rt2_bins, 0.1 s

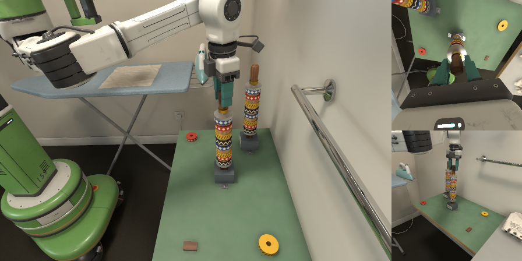R 919 -143 336, 0 0 -100, 37 -93 0, 38. Base. Camera 904 -669 640, -11 78 -62, 99 7 -9

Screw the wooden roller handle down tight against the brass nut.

0 128 128 128 128 128 128 255 128 128 128
